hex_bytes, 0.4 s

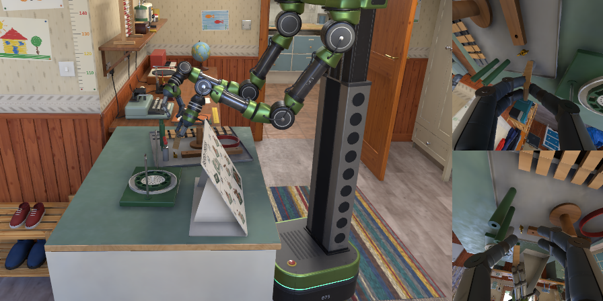R -245 629 1905, 10 87 -47, 87 16 47, 32, tips 0 -25 146, 12 24 147, -12 24 147. L -191 635 1660, -45 82 37, -7 38 -92, 3, tips 0 9 144, 12 -11 146, -12 -11 146. Base. Camera 790, 1 39 92, 100 -2 0

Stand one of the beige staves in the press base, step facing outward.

B7C7FA8C0786AF79DBC04800800800800800800800800800642BF570F634AFAB0EFFF800800800800800800800800800800800800
